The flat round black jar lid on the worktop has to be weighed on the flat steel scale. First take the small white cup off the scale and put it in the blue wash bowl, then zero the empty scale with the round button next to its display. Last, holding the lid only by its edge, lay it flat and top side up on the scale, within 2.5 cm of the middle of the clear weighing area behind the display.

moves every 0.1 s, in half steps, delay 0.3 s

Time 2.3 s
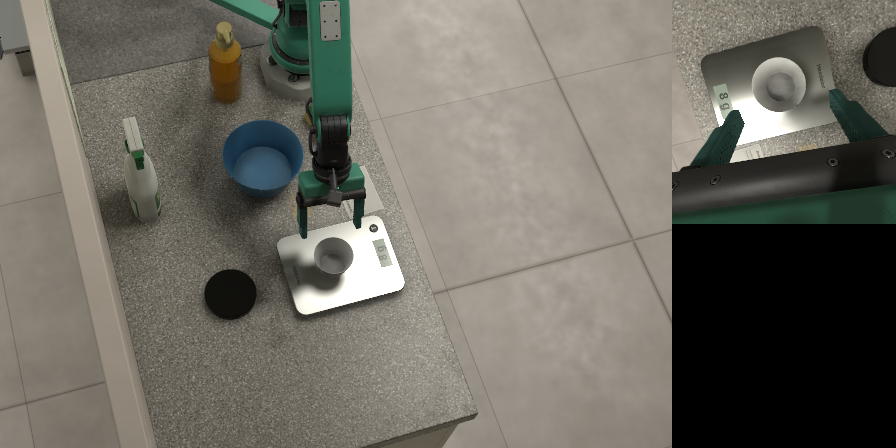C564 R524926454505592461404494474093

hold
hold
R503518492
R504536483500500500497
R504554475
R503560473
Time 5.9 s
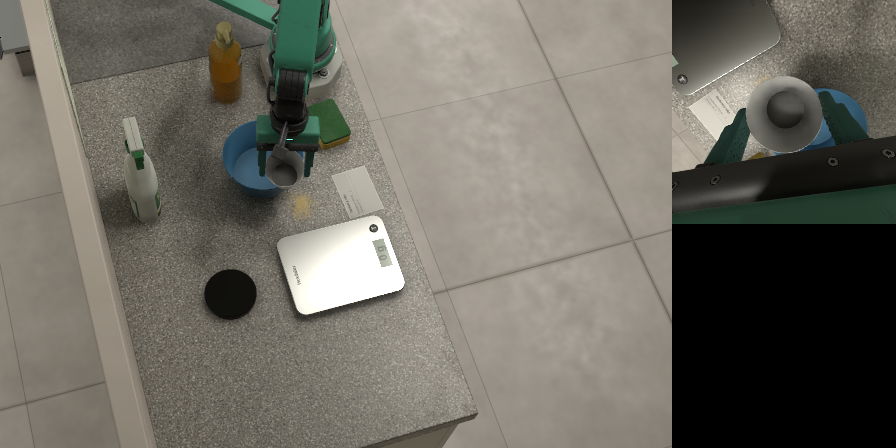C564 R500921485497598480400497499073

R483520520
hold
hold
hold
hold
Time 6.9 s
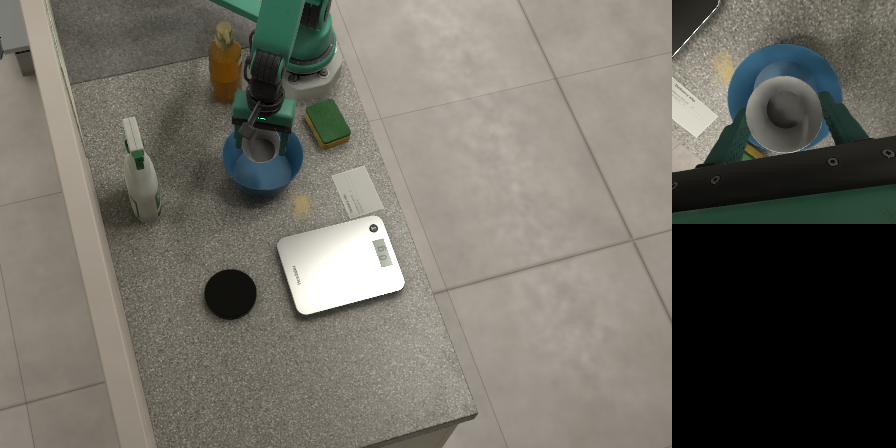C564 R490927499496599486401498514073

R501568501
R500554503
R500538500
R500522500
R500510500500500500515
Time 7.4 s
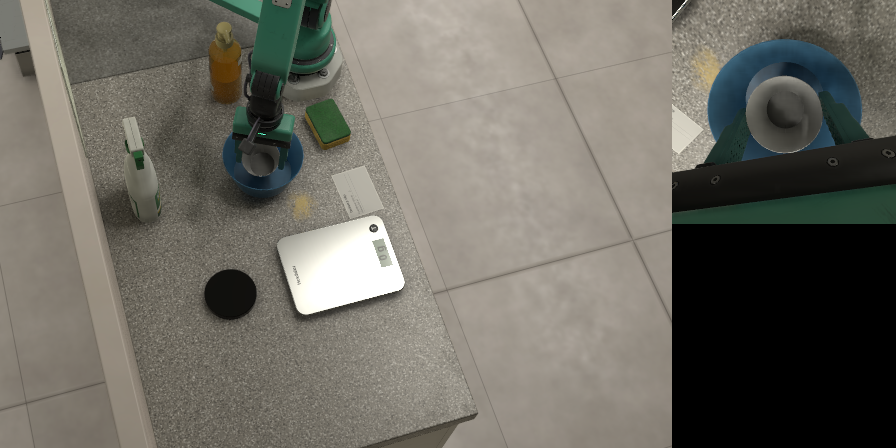C564 R490941499496599486401498514073

hold
hold
hold
hold
hold
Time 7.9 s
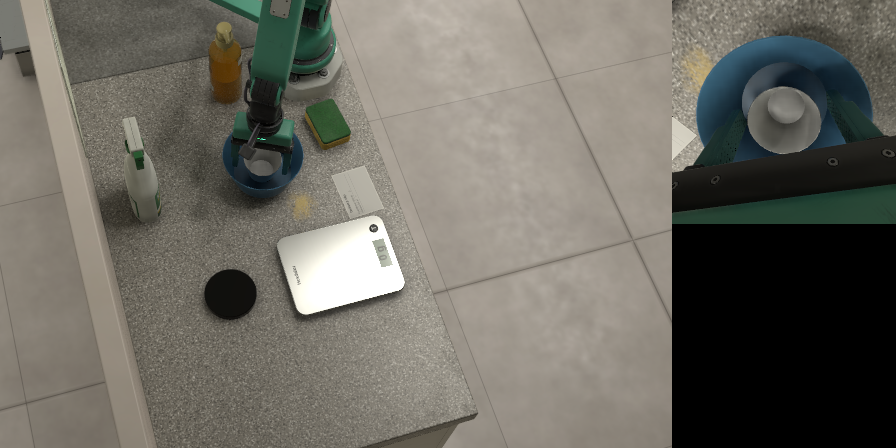C564 R490944499496599486401498514088

R500476500
R503452497499498501500
R525430486493488501500
R552426471487478504500
R583440457481466503500
R603460450480458502460
R619480443480454502460
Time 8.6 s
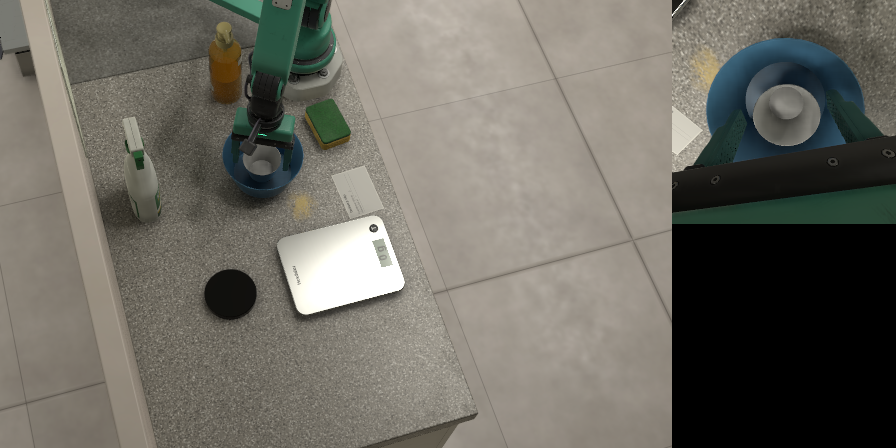C564 R491939498496599485401498513088

R628494438479454500460
R638506434477454499460
R642516433476454497460
R646524432475458496460
R645534433475460493460
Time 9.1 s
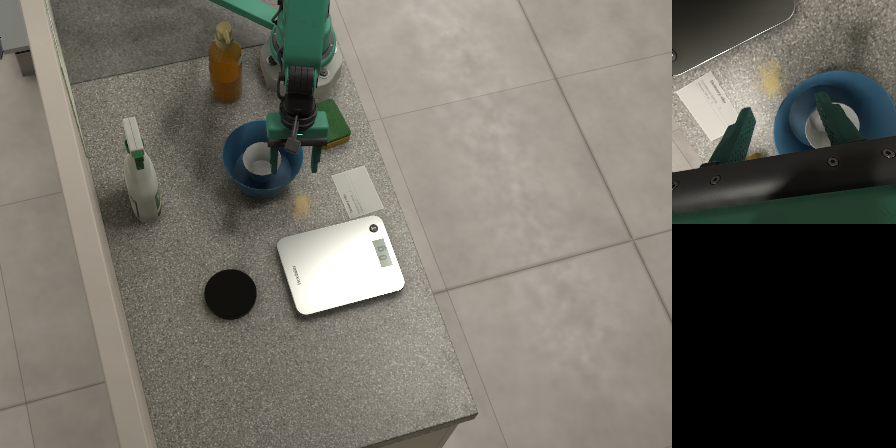C564 R509931489499596472401496487056

R636544436478466493476
R622554441480472493500
R594558452487480495500
R567554466492486497500
R539540481
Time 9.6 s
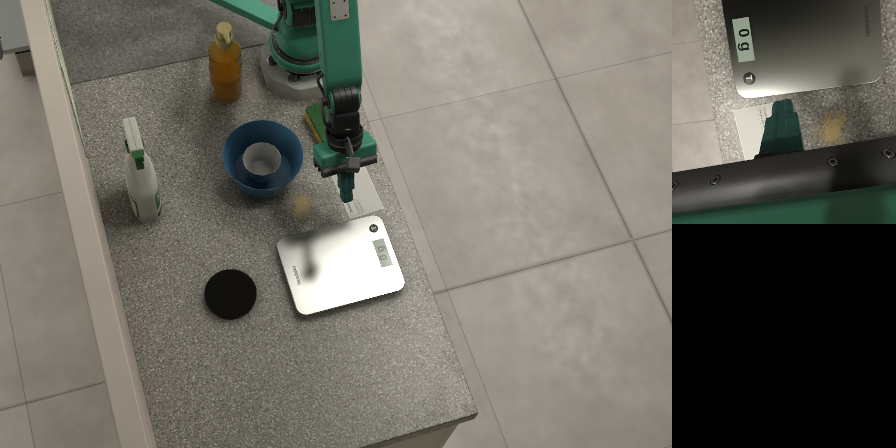C564 R535935475511590459408493461000

hold
hold
hold
hold
R500500500
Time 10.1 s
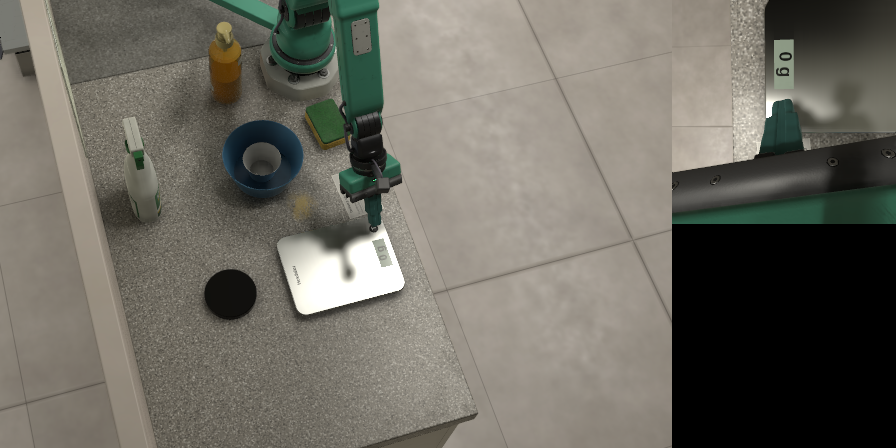C564 R547944469517588455412493453000

R500502500
R500510497
R502520496
R503528494
R502528496
R501526499
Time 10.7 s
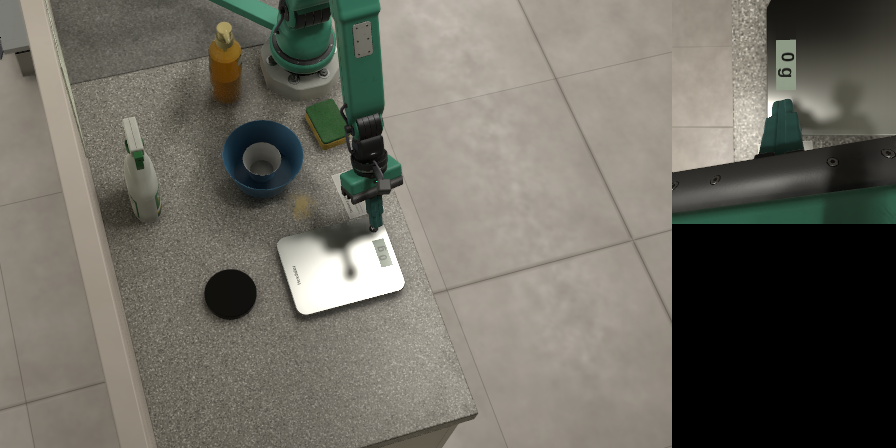C564 R548945469517587455412493453000

R501518499
R500512500
R500512500
hold
R500510500
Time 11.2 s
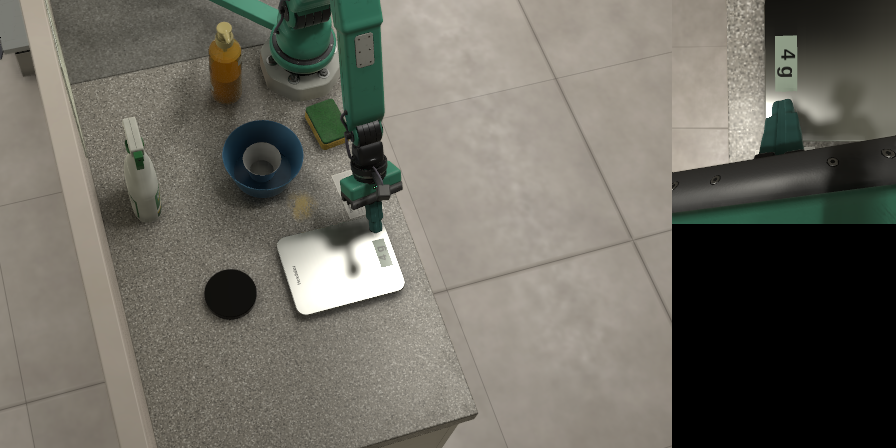C564 R548949468517587454412493453000

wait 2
R494488497501502501500
R483464494501506501500
R450446481501514501500
R414436468500524500540
R382442456500534500540
R364454451500538500540
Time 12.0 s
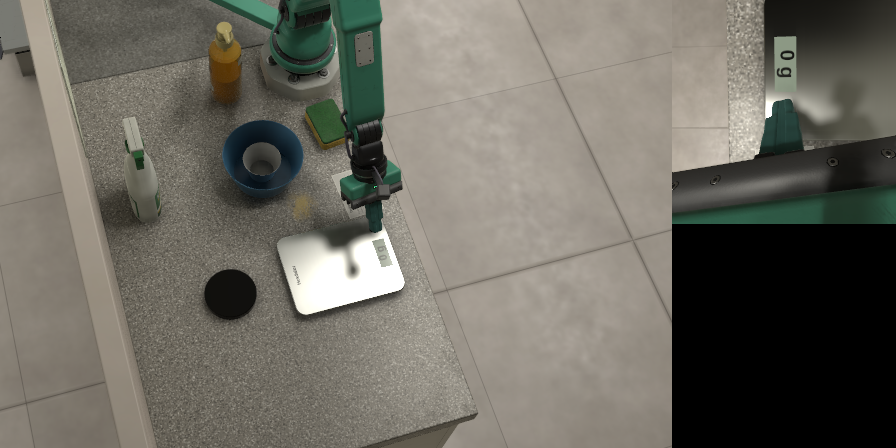C564 R547948468517588455412493454000

R354466446500540500540
R350478445500540500540
R347486442500540500540
R344494442500538500524
R346500440499536501500
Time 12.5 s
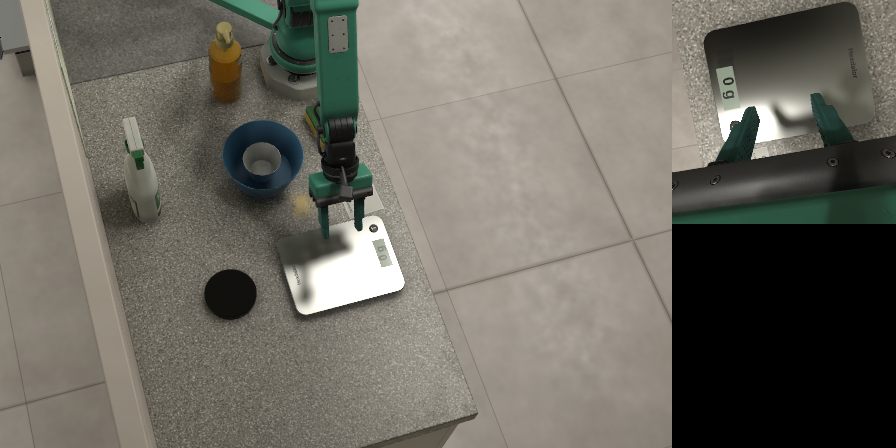C564 R527938460507588452404493472067

R347508439499534501500
R354518438499532501500
R367528440500528500500
R395536447500520500500
R426538457500514500500
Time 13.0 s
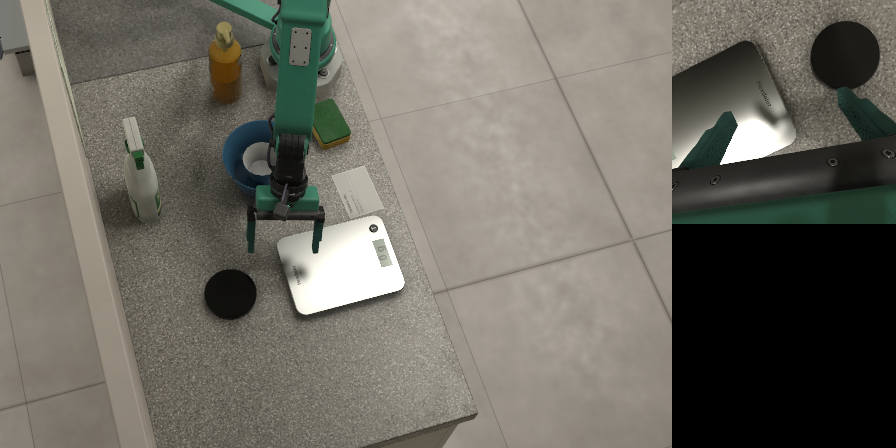C564 R499936448495588452400493497110

R455530471
hold
R489508494
hold
hold
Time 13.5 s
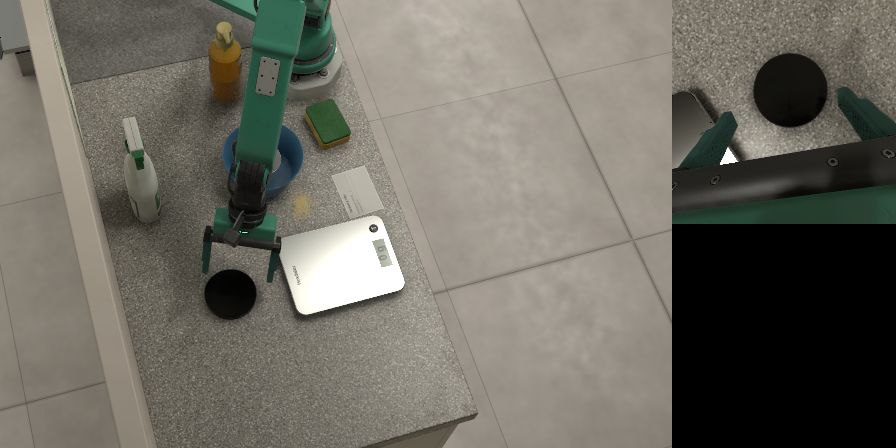C564 R480942439489588453401493511110

hold
R498516491
R496530484
R495542477
R494544476500500500497
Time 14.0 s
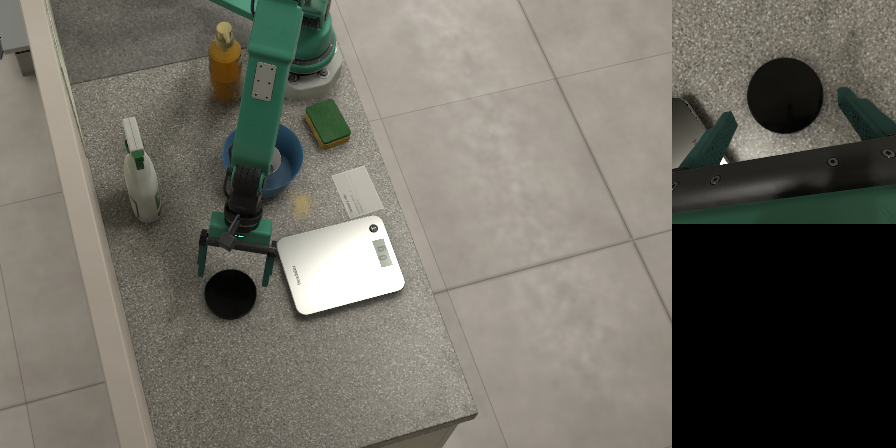C564 R479943438488588453401493511110

R494538478
R495530483
R498518489
R500510494500500500497
R500504497
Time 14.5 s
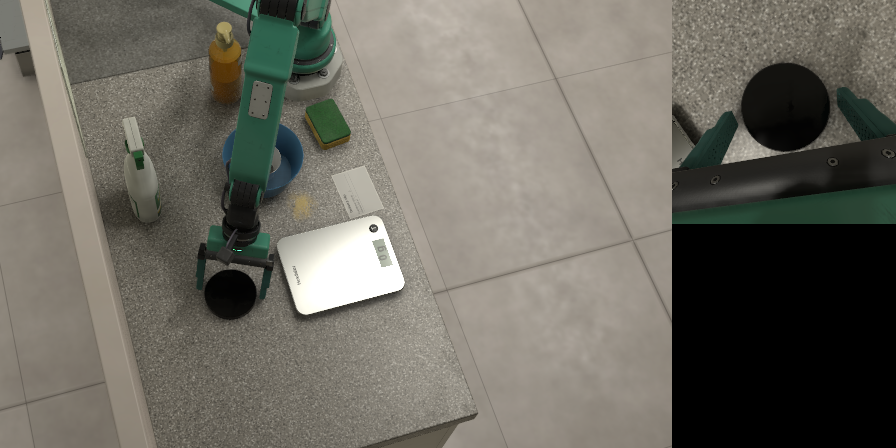C564 R478951434488588453401493511107

R500502500499500501497
R500500500
R500500500500500500497
hold
R500500500500500500497
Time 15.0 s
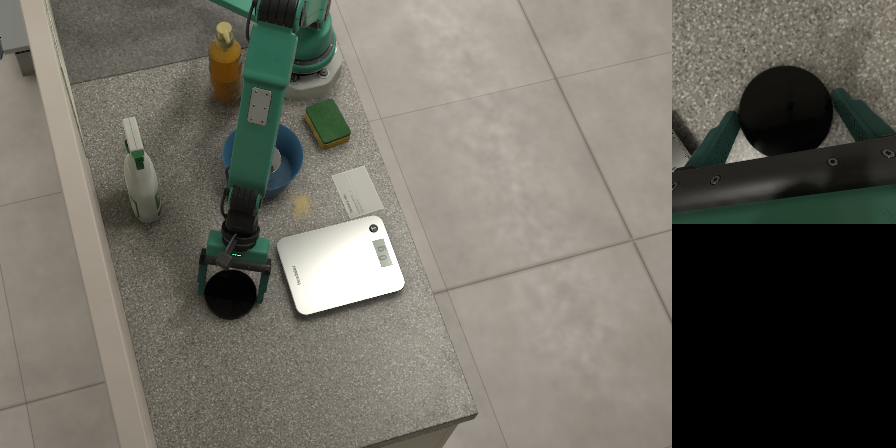C564 R478953433488588453401493511101

R500500500
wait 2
R503480500
R511460503500498500500
R538440512500492500500
R567434520500486500500
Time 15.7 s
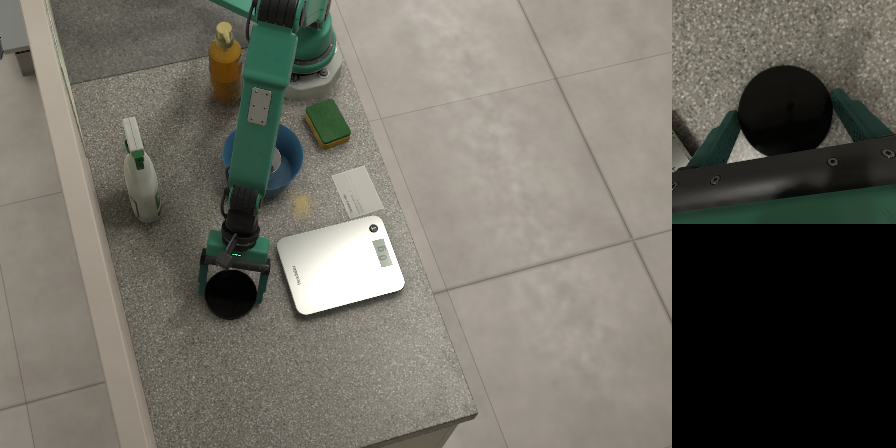C564 R478953433488587453401493511098

R595438530500482500500
R613446535500478500500
R624460538500474500500
R630470539500472500500
R634482540500470500500
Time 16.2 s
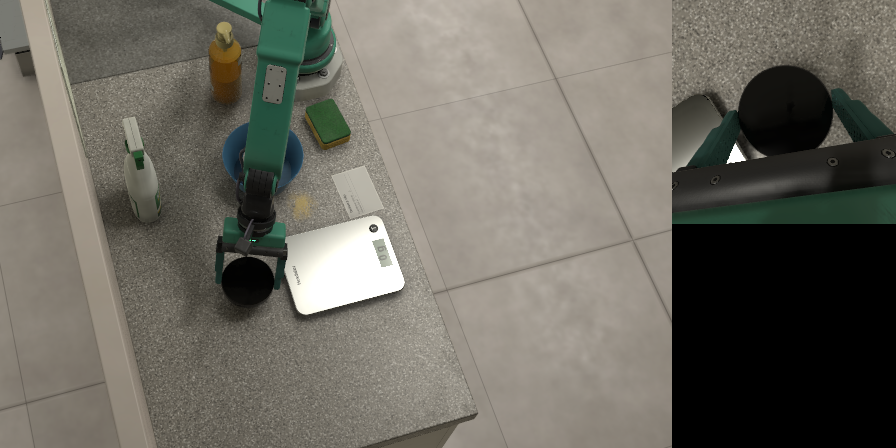C564 R488942436492587452400493504098

R634494540501470499500
R627508539501472499500
R615522534501474499500
R587532527500480500500
R559538517500486500500
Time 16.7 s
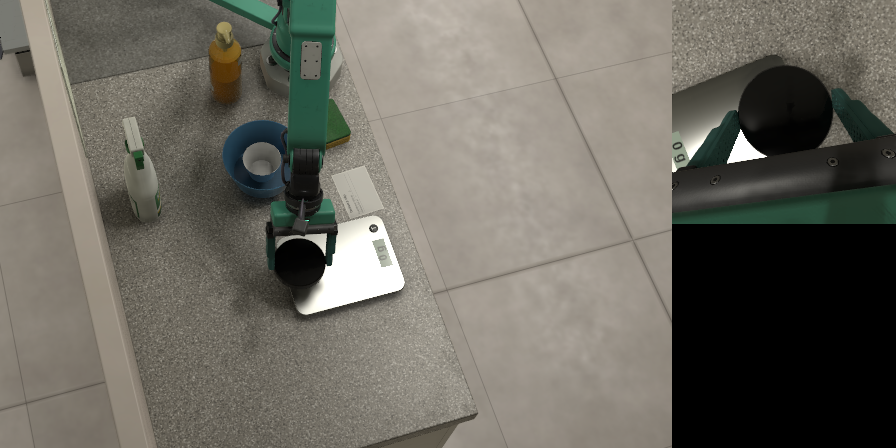C564 R512937443501587451401493485098

R532530511
hold
hold
hold
hold
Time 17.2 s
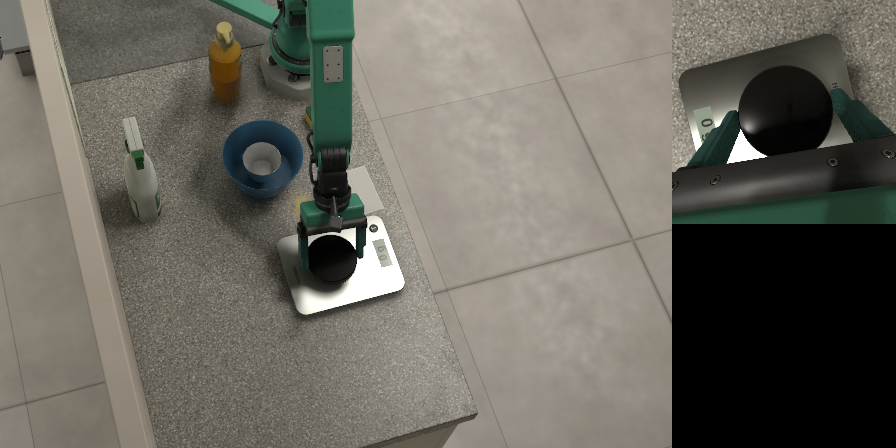C564 R526943448506587452404493474098

hold
R501510499
R501518499
R500524497
R500524497
R499520499
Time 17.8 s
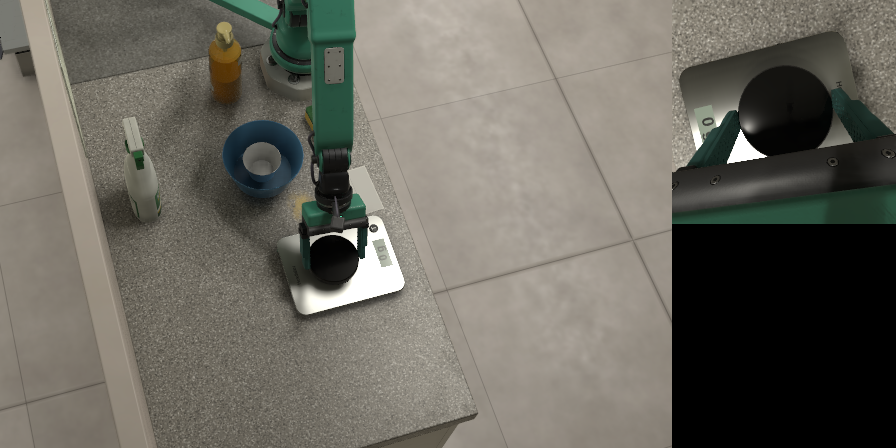C564 R526943448506587452404493474098

R500514500
R500508500
R500506500500500500512
hold
hold
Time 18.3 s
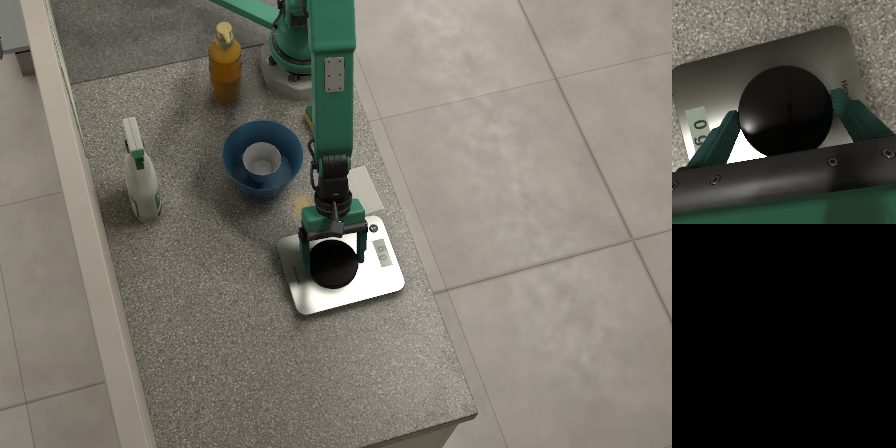C564 R526947447506587452404493474098

R500500500
hold
hold
R500482500
R500462503
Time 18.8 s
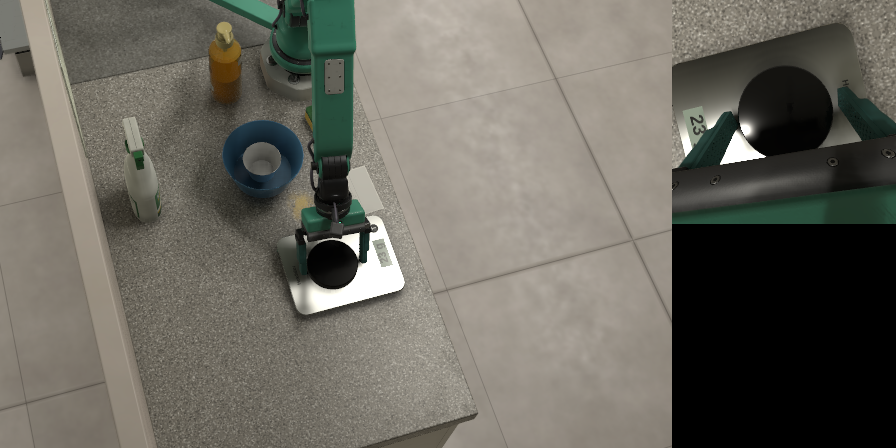C564 R526948447506587452404493474110

R498432507
R498410513
R498402515
R498406518
R499424517
